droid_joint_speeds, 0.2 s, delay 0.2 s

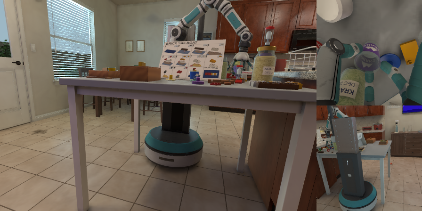R joints -71 45 97 6 44 100, 214 508 900, -11 -9 -99, 83 -56 -4, 44, tips 0 -32 147, 113 -36 129, 17 23 147, -17 25 147, -112 -36 130. Torso joints 759. Base. Camera 1585 298 888, -94 -28 -21, -30 95 3

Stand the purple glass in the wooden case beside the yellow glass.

[0.00, 0.00, 0.00, 0.00, 0.00, 0.00, 0.83, 0.000, 0.043, -0.014, -0.020, 0.005, 0.015, 0.001, -0.002, -0.008, 0.024, -0.028, -0.014, 0.012, 0.004, 0.014, 0.000, 0.000, 0.000, 0.00]
